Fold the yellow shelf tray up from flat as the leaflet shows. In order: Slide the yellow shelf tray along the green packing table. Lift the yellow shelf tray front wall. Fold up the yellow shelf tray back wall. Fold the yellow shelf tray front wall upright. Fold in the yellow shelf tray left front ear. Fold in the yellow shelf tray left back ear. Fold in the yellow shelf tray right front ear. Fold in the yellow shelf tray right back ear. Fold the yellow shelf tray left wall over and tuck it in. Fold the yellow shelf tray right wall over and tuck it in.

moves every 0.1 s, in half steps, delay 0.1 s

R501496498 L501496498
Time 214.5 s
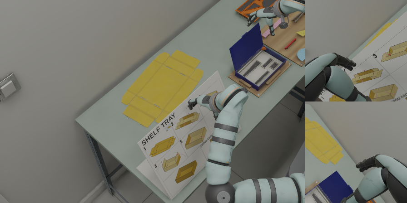C556 R585790525500600500418500557081t513490603i518589604m503590605e678751527 L528799438500600500582500443081t513510603i518411604m503410605e535791360

L497470500
L492430504
R504498498 L489406504
L486400504e507442532
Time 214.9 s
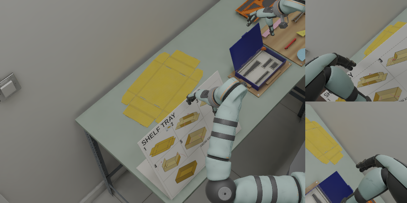C556 R585790525500600500418500557081t513490603i518589604m503590605e678751527 L526789438500600500582500443081t513510603i518411604m503410605e535786361

L492424504e505464528
L497466500
hold
hold
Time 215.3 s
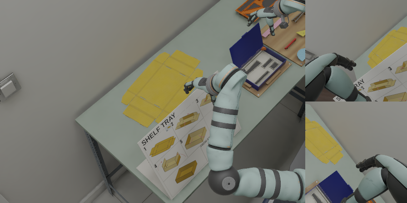C556 R586790525500600500418500557081t513490603i518589604m503590605e678751527 L524777439500600500582499443081t513510603i518411604m503410605e537776366

hold
L504498498
R501500498 L504500498
R500512500e491524511 L500512500e504486483
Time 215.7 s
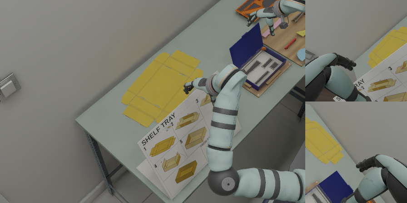C556 R585790525500600500418500557081t513490603i518589604m503590605e678751527 L524777439500600500582500443081t513510603i518411604m503410605e537777366

R499528502e486554520 L499530502e506482471
R499544502498500499500e485570524 L497542500500500500500e503500474
R499552502e485572524 L497550500e501512480
R500542500e489562519 L500542500501500498500e500516487
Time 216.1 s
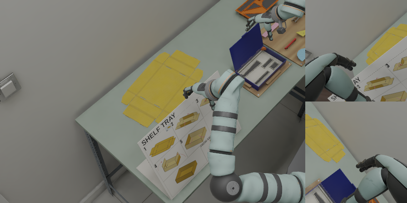C556 R585798526501600499418501557081t513490603i518589604m503590605e676761530 L523786440500600499582499443081t513510603i518411604m503410605e538775361

R503534497e490556515 L503532497e498522493
R504530495e487558515 L504530495e497526497
R505530497e486562517 L504530495e496528499
R505520497e487560515 L507520495e497524500
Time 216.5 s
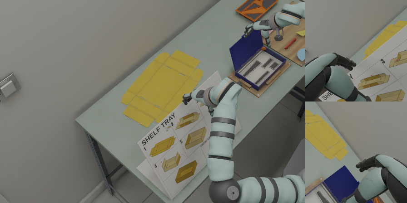C556 R585807526501600499418501557081t513490603i518589604m503590605e675775534 L523795440501600500582499443081t513510603i518411604m503410605e537780358

R505504497502500501500e488540511 L507502495e503508500
R505494497e493516505 L505492497502500501500
R505492494 L507492495
hold
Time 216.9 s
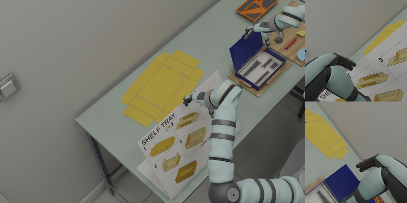C556 R585809525500600500418500557081t513490603i518589604m503590605e673783537 L524796440500600500582500443081t513510603i518411604m503410605e538782357

hold
hold
L499500502 B503503500
B511510500
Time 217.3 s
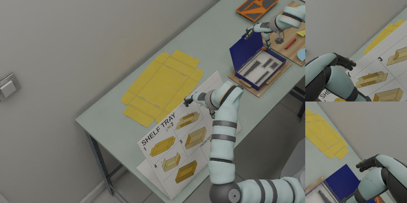C556 R585809525500600500418500557081t513490603i518589604m503590605e673783537 L524796439500600500582500443081t513510603i518411604m503410605e538782357

B519518501
B527525501
B534531501
B539536502
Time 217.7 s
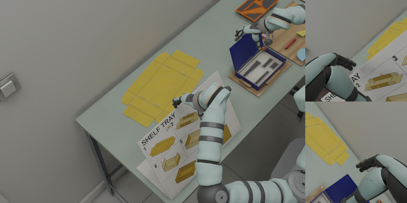C556 R572809523500600500418500557081t513490603i518589604m503590605e662783535 L511796437500600500582500443081t513510603i518411604m503410605e527782355

B543541502
B546543502
B547543502
B545543502
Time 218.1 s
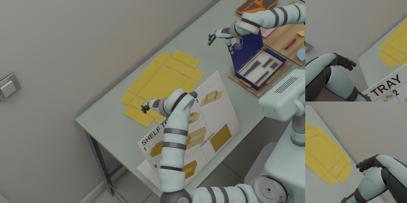C556 R545809519500600500418500557081t513490603i518589604m503590605e636783531 L484796432500600500582500443081t513510603i518411604m503410605e502782351

B543541501
B540537501
L508494499499500502500 B534532502
B527526501
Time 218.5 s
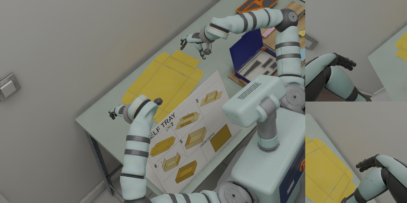C556 R518809514500600500417500556081t513490603i518589604m503590605e609783528 L458797428500600500583500444081t513510603i518411604m503410605e476782346

L510494501 B520519501
B512511501
hold
hold
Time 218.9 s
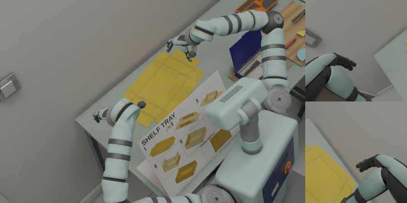C556 R507809512500600500417500556081t513490603i518589604m503590605e597783525 L447797425500600500583500444081t513510603i518411604m503410605e463782344

hold
hold
hold
hold
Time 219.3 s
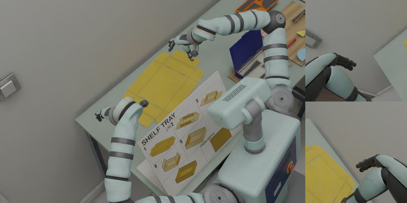C556 R509809513500600500417500556081t513490603i518589604m503590605e596783526 L449796426500600500583500444081t513510603i518411604m503410605e463782344

hold
hold
hold
R503498497
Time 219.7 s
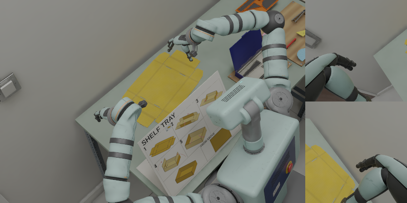C556 R508809513500600500417500556081t513490603i518589604m503590605e596783526 L449796426500600500583500444081t513510603i518411604m503410605e463782344

R498502493494500500500
R497504485489500501500
R498508477482500500500e496498499
R498510466474500499500e496496499
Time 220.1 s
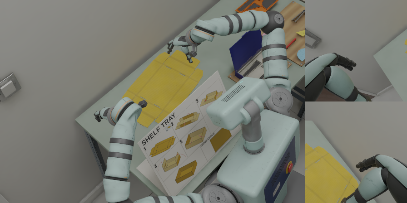C556 R508810510500600494417503556081t513490603i518589604m503590605e596784526 L448796426500600500583500444081t513510603i518411604m503410605e463782344

R497512458467502501500e497500500
R496514449460504500500e494502500
R493510441450506499500e494502500
R492502435443510498500e494500500
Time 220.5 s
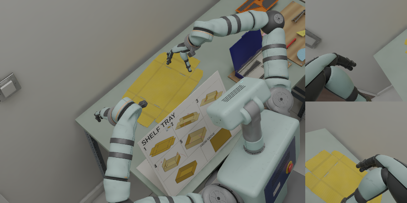C556 R507814499500594467418519555081t513490603i518589604m503590605e596783525 L449796426500600500583500444081t513510603i518411604m503410605e463782344

R491494431436516498500e494500500
R488486429427520495500e494500500
R485476432422526493500e494502500
R479462439416534491500e499502502
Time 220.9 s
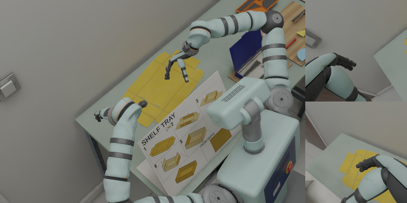C556 R504811483495566425427548548081t513490603i518589604m503590605e595783525 L449796426500600500583500444081t513510603i518411604m503410605e463782344

R471452451408540487500e499502502
R465442467404544480500e494500500
R457438489400550475500e494500500
R449442514397556472500e499502502
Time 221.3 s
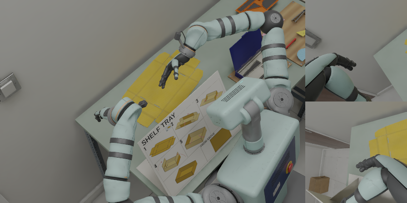C556 R495799473470505405447582521081t513490603i518589604m503590605e594782525 L448796426500600500583500444081t513510603i518411604m503410605e463782344

R443450538394562467500e496504502
R442464564394564461500e494502500
R444484586392566457500e494500500
R452508601392568454500e497500500
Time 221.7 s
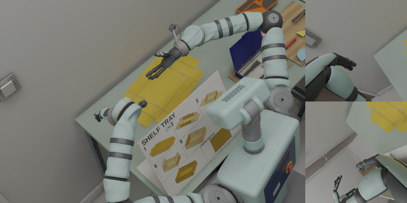C556 R483788483432459440468591474081t513490603i518589604m503590605e594782525 L448796426500600500583500444081t513510603i518411604m503410605e463782344

R464532609394570451500e494502500
R477558612396570449500e494502500
R493578605398572449500
R514594594403570450500
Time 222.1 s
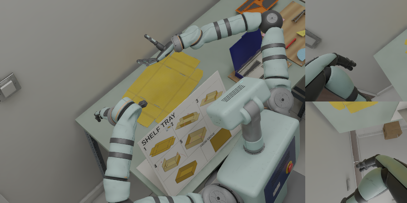C556 R473799513406480526467553422081t513490603i518589604m503590605e594782525 L448796426500600500583500444081t513510603i518411604m503410605e463782344

R530604579407568451500e497500500
R544604562413568451500e493498499
R555598550426566452500e494494498
R563586541436562455500e493492496
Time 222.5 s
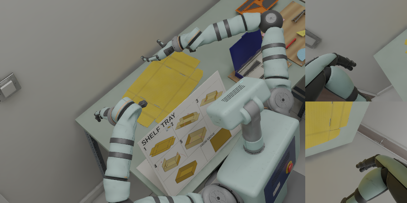C556 R481824531436545562436514424081t513490603i518589604m503590605e594782525 L448796426500600500583500444081t513510603i518411604m503410605e463782344

R566574528442556457500e493492496
R566562512447550460500e493492496
R564552502452546464500e491492495
R558538494458540469500
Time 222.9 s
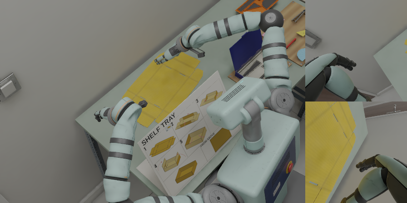C556 R497842536481584551413511451081t513490603i518589604m503590605e594780524 L449796426500600500583500444081t513510603i518411604m503410605e463782344

R549528489464534471500
R542520488470528477500
R535514488476522482500e491494498
R526508488482516484500
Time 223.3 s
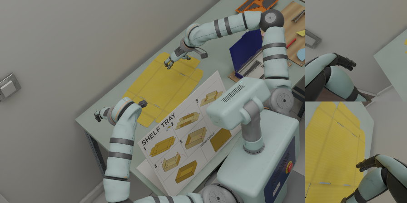C556 R508849534509595528406518470081t513490603i518589604m503590605e595780524 L448796426500600500583500444081t513510603i518411604m503410605e463782344

R516504490488510490500
R510500495494506495500
hold
hold
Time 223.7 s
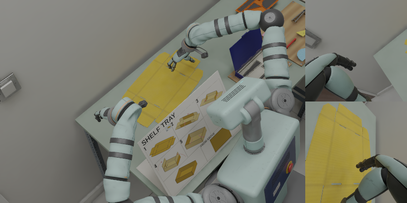C556 R511850532517596520406522475081t513490603i518589604m503590605e594779524 L448796426500600500583500444081t513510603i518411604m503410605e463782344

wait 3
R503496497
R504494495
hold
R501496498
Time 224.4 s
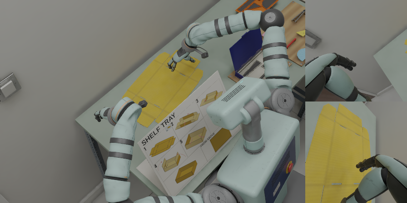C556 R512850532517596520406522475081t513490603i518589604m503590605e594779523 L448796426500600500583500444081t513510603i518411604m503410605e463782344

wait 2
Rt500499500i500502500
Rt500493497i500508496m500504498
Rt500486493i500516491m500512493
Rt499483489i500517488m500515490
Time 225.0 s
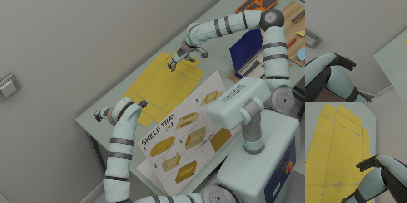C556 R511850532517596520406522475081t513486602i518591603m503591604e594779523 L448796426500600500583500444081t513510603i518411604m503410605e463782344

Rt500486489i500516488m500514490
Rt500491492m500511492
Rt500496495i500505495m500507494
hold
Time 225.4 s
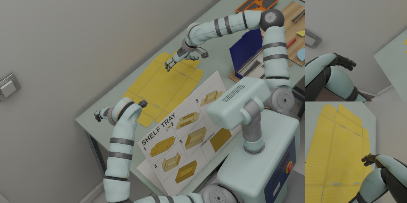C556 R511850532517596520406522475081t512470591i518609591m503608593e594779523 L448796426500600500583500444081t513510603i518411604m503410605e463782344

Ri500501499
Lt506497501i500497499m500499500
Lt531478501i501492497m500492499
Lt549452489i503479488m500478494
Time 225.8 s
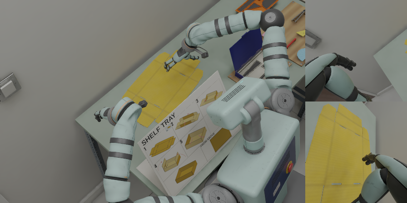C556 R511850532517596520406522475081t512469589i518610590m503610591e594779523 L448796426500600500583500444081t516509604i518410604m503410605e463782344

Lt544430472i504473481m500472489
Lt512423460i504476481m500474486
Rt501499500 Lt491443467i502485486m500481486
Lt483467480i501496496m500491493
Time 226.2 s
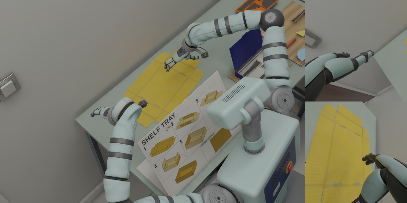C556 R511850532517596520406522475081t512469589i518610590m503610591e594779523 L448796426500600500583500444050t567447583i521385588m503383596e463782344

Li500501501m500498498
Lt495497498i499518511m500510507
Lt500502502i498537511m501530512
Lt502504504i498545503m501546506
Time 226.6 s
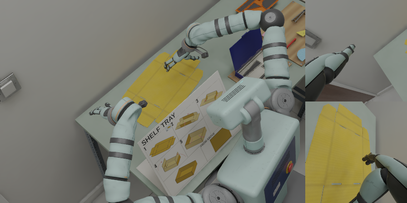C556 R511850532517596520406522475081t513469589i518610590m503610591e594779523 L448796426500600500583500444017t550414563i521390591m503380593e463782344

Lt504505504i498534495m501541500
Lm500527493
Li500506497m500512495
hold
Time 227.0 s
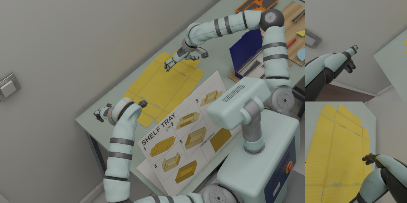C556 R511850532517596520406522475081t513469589i518610590m503610591e594779523 L448796426500600500583500444000t553419567i519431589m504426595e463782344

L501498498i500501499
R495500490500502494500 L487512518497506503500
R486502477499502486500e456498496 L465534546493512508500
R480506472499502480500e442504497 L452550564491516511500
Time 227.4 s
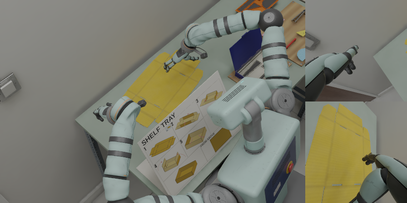C556 R511850531519596520406524476081t513469589i518610590m503610591e593778523 L447797427499600499582500443000t554420567i519432588m504429594e463783345

R475508473500504479500e440506496 L448554569490520512500
R483504477499504486500e454502495 L465538549492514509500
R496498486500502494500e477504499 L489514519499506504500
Re490502499
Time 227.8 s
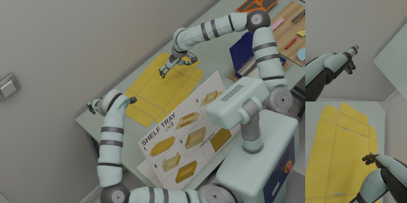C556 R506852526533592518410537478081t513469589i518610590m503610591e582779522 L436809441492599492574500433000t554420567i519432588m504429594e458790358

R505496497
hold
hold
hold
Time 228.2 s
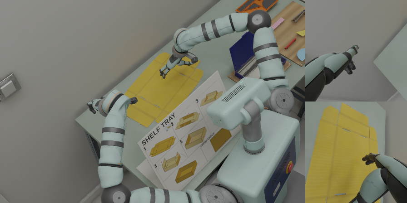C556 R507852525533592518410537478081t513469589i518610590m503610591e582778522 L437808441491599493574502433000t554420567i519432588m504429594e458790358

R500498500 L501496498
R500498500
hold
hold
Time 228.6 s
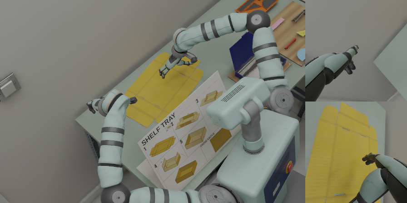C556 R506852526533592518410537478081t513469589i518610590m503610591e582779522 L436808441491599493574502433000t554420567i519432588m504429594e458790358

R503504500 L497502503499502502500
R504540495500498500500 L481520528496508505500
R505572494 L460540555492514509500
R505558497 L448552569490518512500
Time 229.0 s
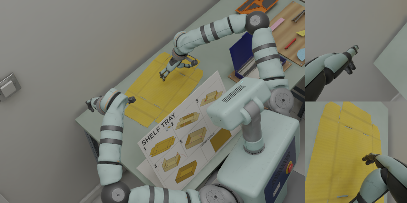C556 R507859525533592518410537477081t513469589i518610590m503610591e581780523 L433812446488599491571502429000t554420567i519432588m504429594e457792361

R504528498 L449554572490520512500
R504512498500500500500 L451552569491518511500
R507512498m500501501 L451550566491518513500
L448552569491520513500
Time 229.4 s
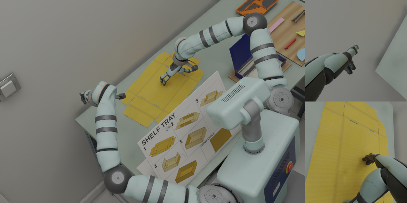C556 R507865525532593518409536477081t513469589i517610590m503610590e580784524 L421824461479597485560500420000t554420567i519432588m504429594e457800377

R503510500 L451550566492518512500
R497510492m502501502 L470532540495510509500
R489508482 L490510512
R479508469i501500500 L497498500
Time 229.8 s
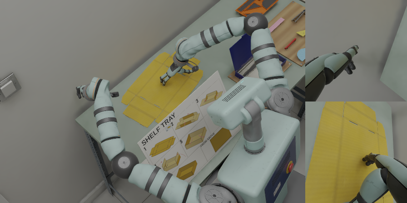C556 R506865524530594518409534477081t513469589i517610590m501607591e580784524 L413832472471594482552499414000t554420567i519432588m504429594e461806392

R470508458m504505501e443492480
R461508450m505506500
R455510442m505507500
R451510437m506508499
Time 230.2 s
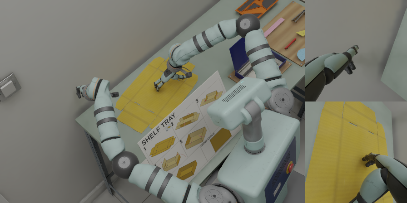C556 R499865515530594518409534478081t513469589i518610590m500606592e572782521 L413832472471594482552500414000t554420567i519432588m504429594e461806392

R450510436m506509499
R448510434m507509498
R447510433m508508498e423506455
R448512434m508507498
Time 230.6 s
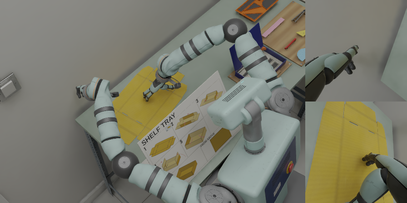C556 R487865502530594518409534478081t513469589i518610590m501611591e559781515 L413832472471594482552500414000t554420567i519432588m504429594e461806392

R448510434m508505499
R453510435m508502500
R453510438
R459510446m506498502
